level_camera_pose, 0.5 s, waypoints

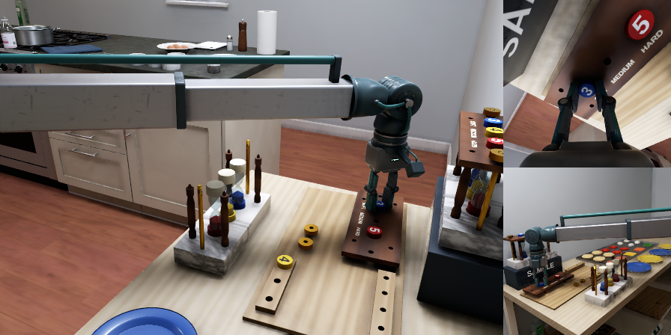R 276 442 764, 0 100 0, -96 0 -29, 26. Base. Camera 488, 1 43 90, 100 -1 0
R569611441500600500404500471026 B500500500

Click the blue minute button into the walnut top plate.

R569614441500600500404500471015
